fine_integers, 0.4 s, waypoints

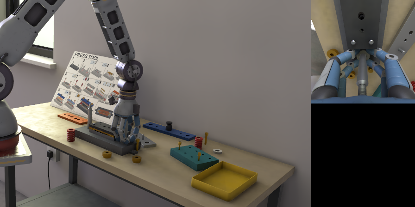R 731 -1 845, 0 0 -100, 91 41 0, 13, tips 19 -14 147, 18 15 146, -18 13 146, -18 -13 146. Camera 214 -1160 1308, 46 85 -25, 89 -46 8
73117,-126,84535,17088,26327,-43,1287,1875,-1405,14675,1842,1482,14607,-1842,1335,14614,-1842,-1350,14649

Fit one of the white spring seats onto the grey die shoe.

73107,-129,86332,17086,26323,-41,2139,1877,-1836,14677,1842,1919,14605,-1842,1772,14612,-1842,-1763,14643
